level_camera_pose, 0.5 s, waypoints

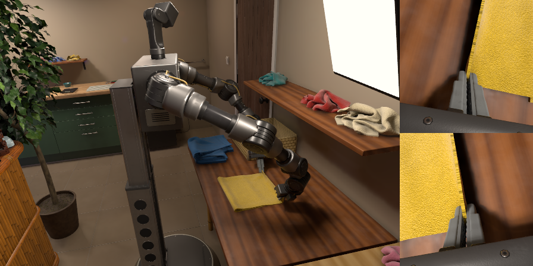R 339 799 1015, -14 84 53, 98 6 18, 4. L 299 799 1264, 5 83 -55, -98 -6 -18, 3. Base. Camera 822, -2 40 92, 100 6 0
R585700504486584553598506518004 L575700566505583445402494482003 B500500500

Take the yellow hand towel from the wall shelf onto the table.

R585700504491585552598500518005 L577700567508589455402500482001
